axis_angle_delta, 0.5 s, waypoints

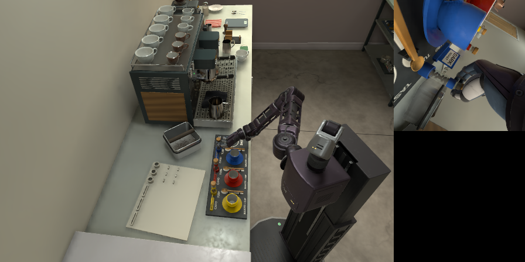R 250 -481 62, 74 -61 -27, 63 77 0, 17, tips 13 25 104, 20 54 105, 6 54 105, -9 36 47, -18 35 43. Base. Camera 550 422 1208, -13 -66 -74, -96 28 -8

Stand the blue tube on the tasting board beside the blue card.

position: 0.0 0.0 -0.9; gripper: 0.2; thumb: 0.2 1.3 -0.4; index: -0.1 -0.7 -0.2; middle: -0.1 -0.6 -0.3; ring: 0.0 0.0 0.0; little: 0.0 0.0 0.0
base: 0.0 0.0 0.0
